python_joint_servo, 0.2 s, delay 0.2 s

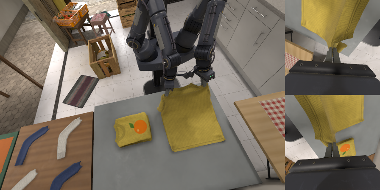R joints -57 44 -46 107 -3 38 -55, 463 -109 213, 20 -16 -97, 94 -24 24, 2. L joints -31 34 -12 108 -37 44 -28, 463 119 214, 21 16 -97, -94 -24 -24, 2. Torso joints 573. Base. Camera 866 -241 911, -53 -1 -85, 20 97 -14
right.servo_j([-0.991, 0.761, -0.806, 1.866, -0.047, 0.664, -0.957])
right.gripper.move(0.002)
left.servo_j([-0.544, 0.591, -0.215, 1.880, -0.649, 0.770, -0.484])
left.gripper.move(0.002)
torso.move(0.573)
base.move(0.000, 0.000, 0.000)

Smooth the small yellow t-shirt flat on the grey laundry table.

right.servo_j([-1.086, 0.861, -0.907, 1.856, 0.028, 0.708, -0.693])
right.gripper.move(0.000)
left.servo_j([-0.645, 0.639, -0.302, 1.871, -0.627, 0.808, -0.176])
left.gripper.move(0.000)
